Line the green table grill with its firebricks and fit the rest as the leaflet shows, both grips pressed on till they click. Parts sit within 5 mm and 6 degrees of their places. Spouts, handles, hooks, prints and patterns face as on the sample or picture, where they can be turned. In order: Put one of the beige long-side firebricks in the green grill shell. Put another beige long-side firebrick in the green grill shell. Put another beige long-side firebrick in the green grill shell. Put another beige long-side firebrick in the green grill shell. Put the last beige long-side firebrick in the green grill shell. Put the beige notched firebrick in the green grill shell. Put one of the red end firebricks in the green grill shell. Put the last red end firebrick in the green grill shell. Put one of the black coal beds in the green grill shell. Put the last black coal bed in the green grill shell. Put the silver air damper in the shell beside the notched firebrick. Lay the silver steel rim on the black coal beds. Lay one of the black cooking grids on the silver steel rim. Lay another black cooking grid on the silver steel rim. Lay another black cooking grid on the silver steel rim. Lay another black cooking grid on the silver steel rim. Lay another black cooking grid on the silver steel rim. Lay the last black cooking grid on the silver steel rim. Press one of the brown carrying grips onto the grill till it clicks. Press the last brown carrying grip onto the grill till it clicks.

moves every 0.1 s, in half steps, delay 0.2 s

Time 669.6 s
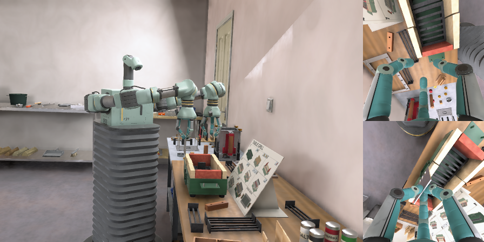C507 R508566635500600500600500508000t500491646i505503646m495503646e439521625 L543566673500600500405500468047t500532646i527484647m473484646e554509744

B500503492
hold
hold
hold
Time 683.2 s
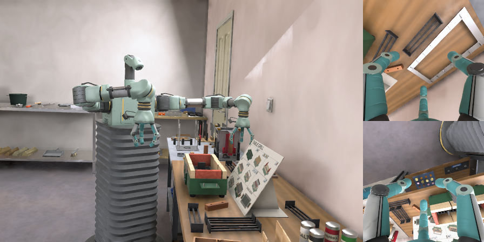C507 R460568596500600500569500573058t500463647i532518647m468519647e390518604 L594584712499600500514501599110t500563647i555468647m445469647e559530773

L549542522502396498500
L547542522502396498500
L547542522500396498500
L547540522500396498500
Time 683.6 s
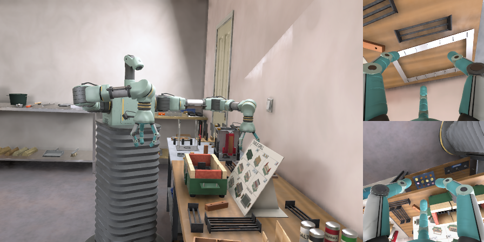C507 R460568596500600500569500573058t500463647i532518647m468519647e390518604 L602591714499600500459500591110t500563647i555468647m445469647e559533771

L541536518500410498500
L531526514500430498500
L521518511500450500500
L516512507500460500500
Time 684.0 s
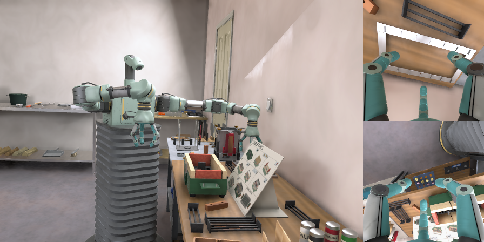C507 R460568596500600500569500573058t500463647i532518647m468519647e390518604 L610598717500600500419500558110t500563647i555468647m445469647e560536768

L514510505500466498500e503520480
L514510505500468498500e501542478
L514510507500466498500e499556478
L516512509500462500500e495572470
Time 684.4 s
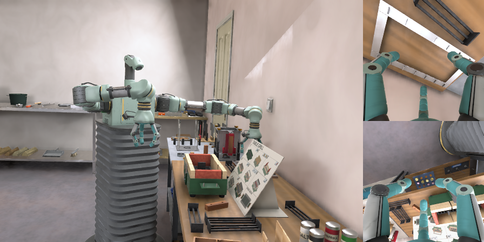C507 R460568596500600500569500573058t500463647i532518647m468519647e390518604 L613601718500600500408500538110t500563647i555468647m445469647e560538766

L517516511500458500500e494572464
L517518513500456500500e494572458
L517518513500456500500e494560456
L515516511500462500500e496544458
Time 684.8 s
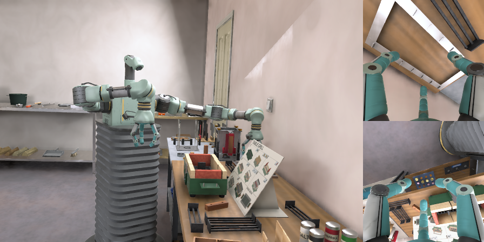C507 R460568596500600500569500573058t500463647i532518647m468519647e390519604 L616603719500600500402500520110t500563647i555468647m445469647e560547763

L510510507500474500500e498524466
Le499512476
hold
hold
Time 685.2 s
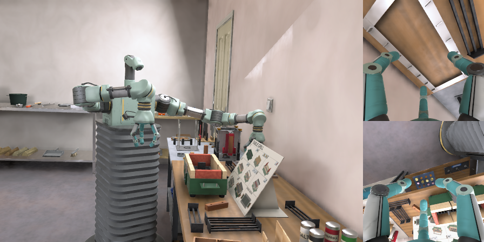C507 R460568596500600500569500573058t500463647i532518647m468519647e390519604 L619606721500600500400500500110t500563647i555468647m445469647e559555758

hold
L496496500500500500500
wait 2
L494496502500512500500
L494496502500524500500e502490500
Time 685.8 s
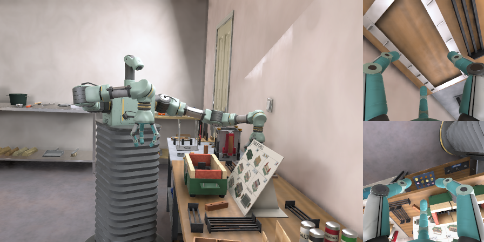C507 R460568596500600500569500573058t500463647i532518647m468519647e390518604 L619606721500600500400500499110t500563647i555468647m445469647e559555757

L492496502500544500500
L492496500500558500500e502480506
L490496500500570500500
L490496500498578500500
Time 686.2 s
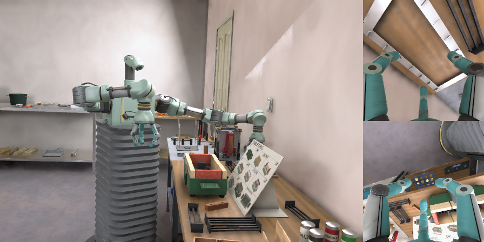C507 R460568596500600500569500573058t500463647i532518647m468519647e390519604 L618606721499600500401499513110t500563647i555468647m445469647e559554758

L488498501498580500500
L488498501500582500500e502486506
L488498501500582500500
L488498501500582500500
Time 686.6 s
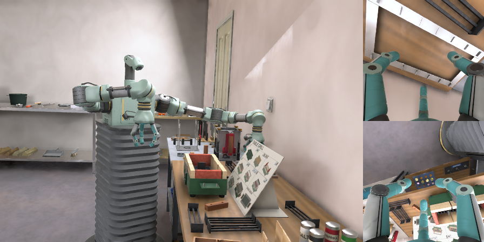C507 R460568596500600500569500573058t500463647i532518647m468519647e390518604 L617606721499600500414500551110t500563647i555468647m445469647e559552760

L490498500500582500500
L490498502500582500500
L490496500500582500500
L488498501500582500500
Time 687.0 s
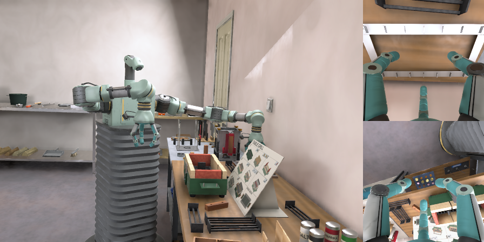C507 R460568596500600500569500573058t500463647i532518647m468519647e390519604 L616606721500600500445499583110t500563647i555468647m445469647e559550763

L488498501500582500500
L488498501500582500500
L490498500500582500500
L490498500500582500500
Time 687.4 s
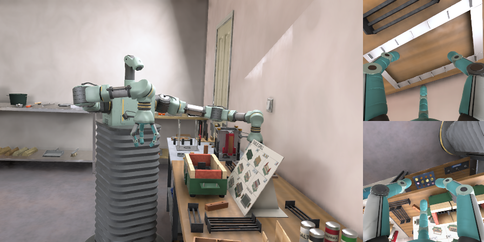C507 R460568596500600500569500573058t500463647i532518647m468519647e390519604 L615607721500600501485499599110t500563647i555468647m445469647e559548764

L490498500498582500500
L490498500498584500500
L488496501500582500500
L488498501500582500500
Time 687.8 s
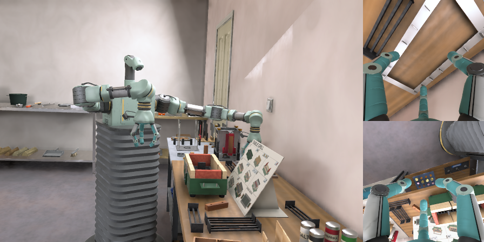C507 R460568596500600500569500573058t500463647i532518647m468519647e390519604 L614607721500600501524499597110t500563647i555468647m445469647e559547765

L488496501500582500500
L490498500500582500500
L490498500500582500500
L490498500500582500500
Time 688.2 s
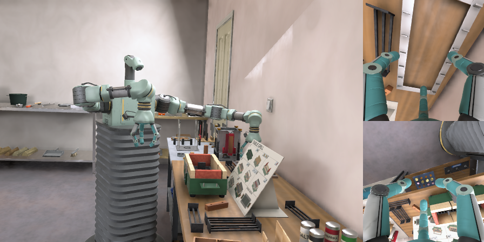C507 R460568596500600500569500573058t500463647i532518647m468519647e390519604 L613607721500600500563500578110t500563647i555468647m445469647e559546767

L490498500500580500500
L490496500500576500500
L490498500500564500500
L492496500500550500500
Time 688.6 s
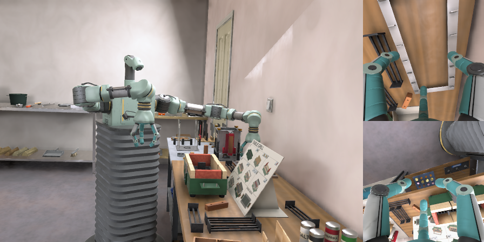C507 R460568596500600500569500573058t500463647i532518647m468519647e390519604 L612607721500600501592500539110t500563647i555468647m445469647e559545768

L494496500500532500500
hold
hold
hold
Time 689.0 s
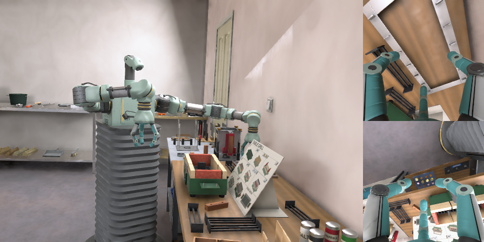C507 R460568596500600500569500573058t500463647i532518647m468519647e390519604 L611607720500600501599500513110t500563647i555468647m445469647e559545768

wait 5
L496496500
hold
hold
L496514500
L494534500
L494554500498500500500
L494564502
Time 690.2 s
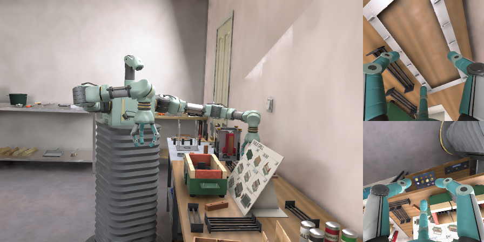C507 R460568596500600500569500573058t500463647i532518647m468519647e390519604 L611607720500600501599500512110t500563647i555468647m445469647e559545768

L496564502498500498500
L496558502
L496546500
L496534500t500503500i503499500m497498500
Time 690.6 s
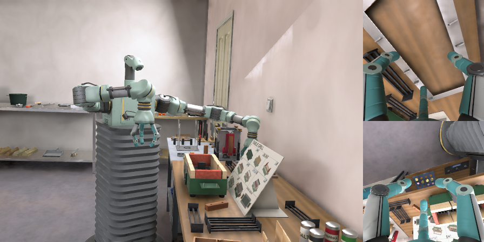C507 R460568596500600500569500573058t500463647i532518647m468519647e390519604 L611617720500600500599500512110t500563647i555468647m445469647e558549768

L498522500t500510500i510494500m490494500
L498514502t500517500i517490499m484490499
Lt500523495i521488494m479488494
Lt500524489i526484485m473484485
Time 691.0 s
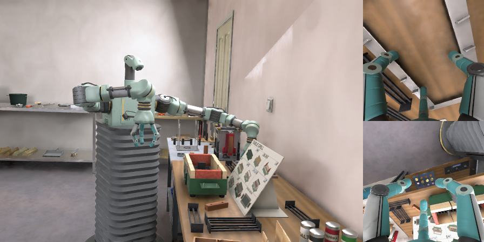C507 R460568596500600500569500573058t500463647i532518647m468519647e390519604 L611624720500600500599500512118t500567647i558467647m442466647e558551767

Lt500532482i525482482m474481481
L498498500t500536479i525481480m473479479
Lt500539477i524479478m474478477
L500496502500500502500t500539478i523476477m475475476
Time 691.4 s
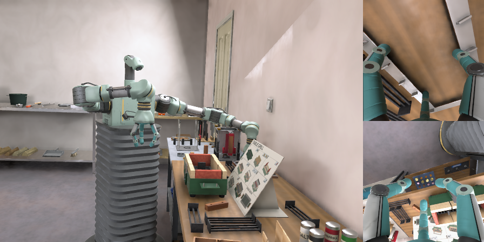C507 R460568596500600500569500573058t500463647i532518647m468519647e390519604 L611625720501600500599499511142t500572646i576464644m425465644e558552767

Lt500540477i523473476m475472474
Lt500542476i523472474m476470472
L498496502500500502500t500545475i521471473m477470471
L498496502t500547473i518471470m480469468
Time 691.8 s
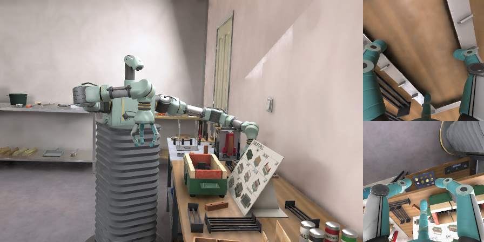C507 R460568596500600500569500573058t500463647i532518647m468519647e390519604 L611625720502600500599498511142t500573642i584465640m416466640e558552767

L498496502500500502500t500550471i517470469m482469468
L498498502t500552469i515471471m484469470
L498498502498500502500t500553468i512471473m487470472
L500498502t500554467i509471474m490470474
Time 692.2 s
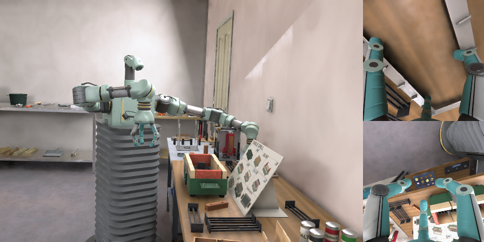C507 R460568596500600500569500573058t500463647i532518647m468519647e390519604 L612625720503600500599496511142t500572643i588463641m412464641e558552767

Lt500555465i506472476m493470475
L500500500500500504500t500556463i504471476m496470476
Li503470477m496469476
L498500500498500504500i504469476m497468476
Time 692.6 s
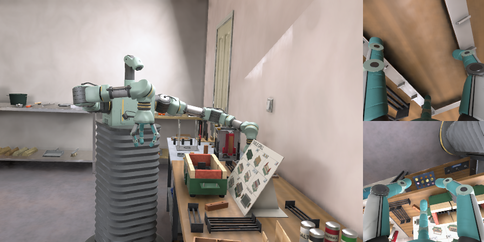C507 R460568596500600500569500573058t500463647i532518647m468519647e390519604 L612625721505600500599495511142t500572644i588463641m412464641e558552767

Li502468476m497467475
L496498502i501467476m498466475
L496486502t500556463i501466476m499465475
L496476502i500465475m498464474
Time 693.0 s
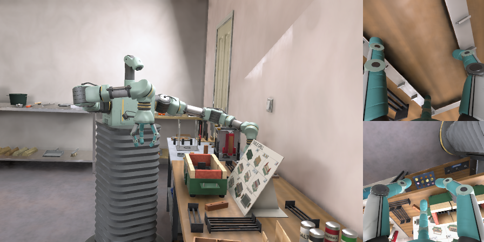C507 R460568596500600500569500573058t500463647i532518647m468519647e390519604 L613626720506600500599494511142t500572644i588463641m412464641e558552767

L496462502i500464475m500464475
L496454502i500464475m500464475
L496456502i500465475m500464475
Li500465475m500465475
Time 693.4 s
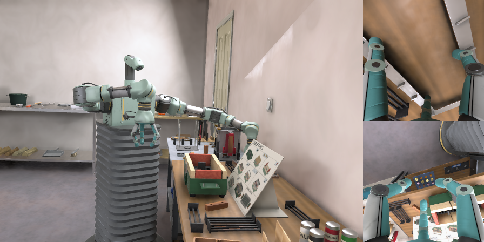C507 R460569596500600500569500573058t500463647i532518647m468519647e390519604 L613625720505600500599495511142t500572646i588463641m412463641e558552767

L496480500500500498500i500465475m500465475
Li501466475m500465475
Li501466475m500465475
Lt500557462i501466475m499465475
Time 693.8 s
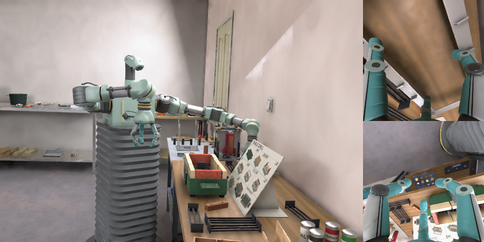C507 R460568596500600500569500573058t500463647i532518647m468519647e390519604 L612620721503600500599497512142t500570646i588461640m412462641e558550768

Lt500558462i501467475m499466475
L496480500i501467475m499466475
L494458502i501467475m499466475
L496428502i501467475m499466475
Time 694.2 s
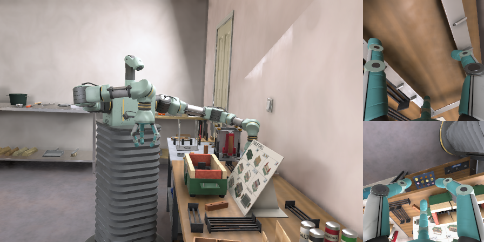C507 R460568596500600500569500573058t500463647i532518647m468519647e390519604 L613621720503600500599497512142t500570646i588460640m412461640e558550768

L494390500i501467475m499466475
L490360498i501467475m499466475
L480340491i501467475m499466475
L461336482i501467475m499466475
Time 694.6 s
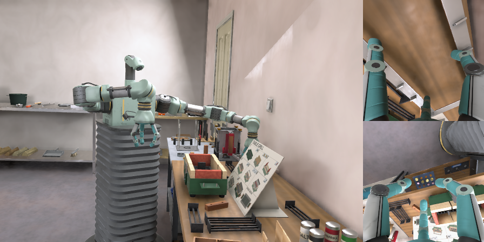C507 R460568596500600500569500573058t500463647i532518647m468519647e390519604 L613613721503600500599497512142t500569646i588460640m412461640e558547769

L438344469i501467475m499466475
L416358458i501467475m499467475
L393382445t500559462i501467475m499467475
L375406434i501468475m498467475
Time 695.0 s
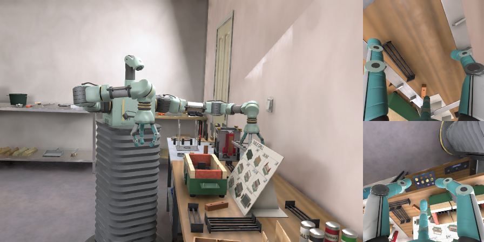C507 R460568596500600500569500573058t500463647i532518647m468519647e390519604 L609590718504600500599497512142t500569646i588460640m412460640e559539771

L360430427i501468475m498467475
L354448423i501468475m498467475
L350458421i501468475m498467475e510490453
Re508498502 L348462419i501468475m498467475e511482441
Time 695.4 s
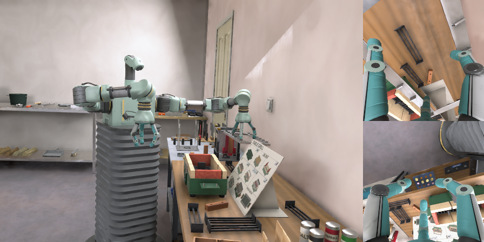C507 R460568596500600500569500573058t500463647i532518647m468519647e390519604 L592575709504600500599496512142t500568646i588459640m412460640e559535771

L348466417i502468475m498467475e510478427
L350466415t500560461i502468475m498467475e510476411
L353466411i502468475m498468475e507474396
L359466407i501468475m498468475e502468382
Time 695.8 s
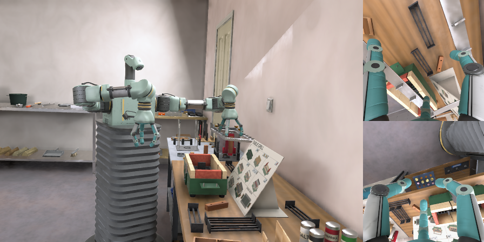C507 R460569596500600500569500573058t500463647i532518647m468519647e390518604 L569570697504600500599496512142t500568646i588458640m412459640e560533764

L363470399500502498500i501468475m498468475
L372470390i501469475m498468475e487468354
L384472380500504496500i501469475m498468475e476468345
L401476369500504496500i501469475m498468475e464466342
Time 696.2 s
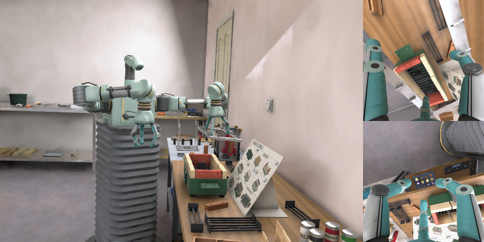C507 R460569596500600500569500573058t500463647i532518647m468519647e390518604 L548567682504600500599496512142t500567647i588458639m412458640e561529747

L427482355500506494500i501469475m498469475e452470340
L451500350500506492500t500562460i501470475m498469475e444484347
L471530353500506492500i501470475m498469475
L484564371500506492500t500563460i501470475m499470475
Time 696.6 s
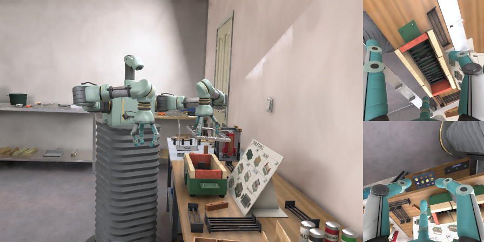C507 R460568596500600500569500573058t500463647i532518647m468519647e390518604 L532564663506600501599494510142t500565647i588456639m412457639e557524724

L489598402i502471476m499470475
L495612436i501471476m498471476
L496602466498502496500i501471476m498471476
L499578486t500564460i501472476m498471476
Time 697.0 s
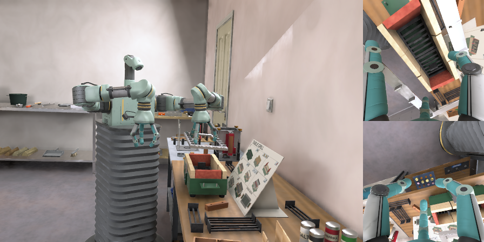C507 R460569596500600500569500573058t500463647i532518647m468519647e390518604 L529572641509600502599491507142t500564647i588455639m412456639e549527705

L500544498i501472476m498471476
Li501472476m498471476
Li501472476m498471476
Li501472476m499471476
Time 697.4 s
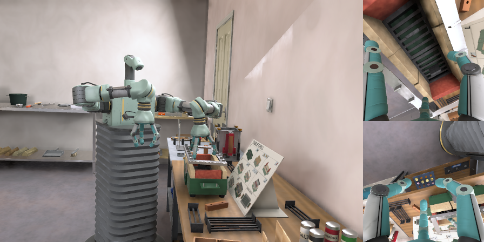C507 R460569596500600500569500573058t500463647i532518647m468519647e390518604 L529587636510599501599490506142t500563648i588454638m412455639e547537701

Li501472476m499472476
Li501472476m499472476
Li501472476m499472476
Li501472476m499472476
L500496502500500496500i501472476m499472476
L502504502500500494500i501472476m499472476
L504514504500498492500t500566460i501473476m499472476
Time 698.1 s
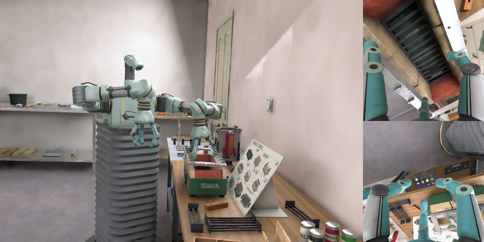C507 R460569596500600500569500573058t500463647i532518647m468519647e390518604 L529589636510599501599490506142t500562648i588453638m412454638e547538702

L504518504500498490500i501473476m499472476
L502518504i501473476m499472476
L500518502i501473476m499472476
L498512502t500566459i501473476m499472476
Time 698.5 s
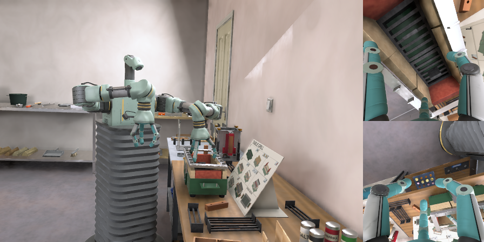C507 R460569596500600500569500573058t500463647i532518647m468519647e390518604 L530591637514599501599486507142t500561648i588452638m412453638e547539702

Li501473476m499473476
Li501473477m499473476
Li501473477m499473476
Li501474477m499473476
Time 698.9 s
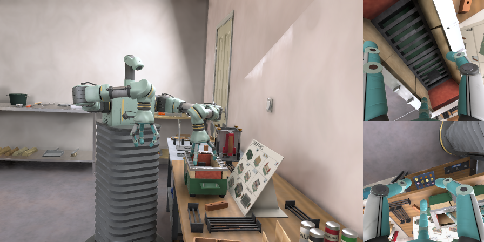C507 R460568596500600500569500573058t500463647i532518647m468519647e390518604 L530594637517599501598483507142t500561648i588452637m412452638e547540701

Lt500567460i500474477m499473476
Li500474477m499474476
Lt500535492i499489491m500489491
L498498502498500508500t500521497i495497498m504497498
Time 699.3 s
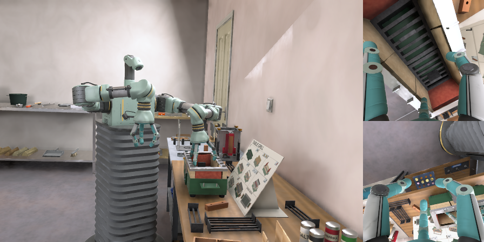C507 R460568596500600500569500573058t500463647i532518647m468519647e390518604 L530594637517598501598483507142t500560648i588451637m412452638e547540701

L496498502498500510500t500517498i496498499m503498499
L498502502499500512500t500513497i494500504m506500503
L496502502499502514500i490502507m511502507
L496504502499502516500i488502507m512502507
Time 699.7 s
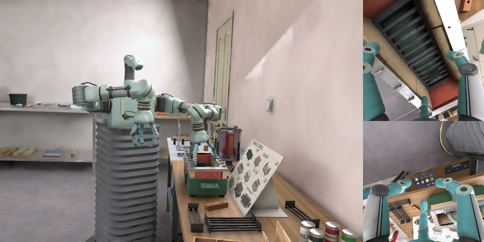C507 R460568596500600500569500573058t500463647i532518647m468519647e390518604 L530594636516599501599484507142t500563650i584455637m416456639e547541701

L496506504499502516500t500504498i486503507m514503507
L496508504499500514500t500498498i485504505m515504505
L496510504499500512500t500496499i487504504m514504503
L496512502500500510500
